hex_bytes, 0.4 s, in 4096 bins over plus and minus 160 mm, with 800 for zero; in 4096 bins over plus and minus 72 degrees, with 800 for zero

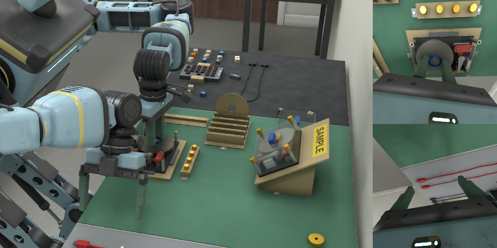R -158 691 821, -10 91 -41, 97 0 -23, 110. L -82 715 1133, 0 100 0, -47 0 -88, 31. Base. Camera 765, 0 51 86, 100 0 0

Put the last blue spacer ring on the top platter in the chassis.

8008008008008008000037FF80185C800800800CDF800800800
